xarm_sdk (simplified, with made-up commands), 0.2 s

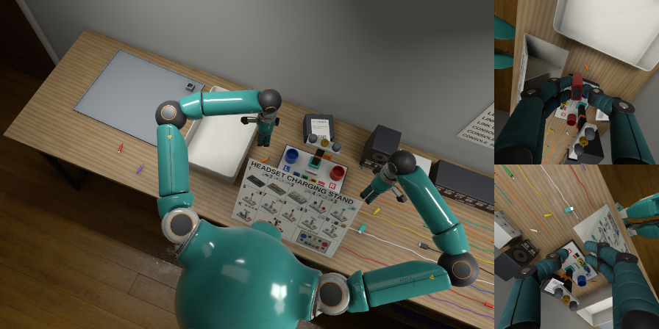R 415 -272 328, -1 -1 -100, -86 50 0, 23, tips 0 -21 146, 12 19 147, -12 20 146. L 477 139 285, 0 -1 -100, 94 35 -1, 11, tips 0 15 145, 12 -13 147, -12 -13 147. Base. Camera -175 -8 1492, 40 12 -91, 40 -92 6
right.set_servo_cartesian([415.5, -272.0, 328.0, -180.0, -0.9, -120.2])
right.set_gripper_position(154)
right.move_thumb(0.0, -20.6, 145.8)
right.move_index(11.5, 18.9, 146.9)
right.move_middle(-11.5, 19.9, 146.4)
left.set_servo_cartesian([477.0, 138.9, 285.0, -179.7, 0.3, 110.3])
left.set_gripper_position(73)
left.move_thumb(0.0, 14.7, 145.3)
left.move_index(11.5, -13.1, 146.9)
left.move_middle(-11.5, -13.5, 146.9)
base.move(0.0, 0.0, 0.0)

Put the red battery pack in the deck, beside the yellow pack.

right.set_servo_cartesian([415.3, -272.0, 328.0, -180.0, -1.0, -120.2])
right.set_gripper_position(155)
right.move_thumb(0.0, -20.7, 145.8)
right.move_index(11.5, 18.1, 146.8)
right.move_middle(-11.5, 20.0, 146.4)
left.set_servo_cartesian([476.8, 138.9, 285.1, -179.8, 0.4, 110.3])
left.set_gripper_position(0)
left.move_thumb(0.0, 1.5, 140.0)
left.move_index(11.5, -3.3, 143.3)
left.move_middle(-11.5, -3.7, 143.1)
base.move(-0.9, -8.5, -6.3)
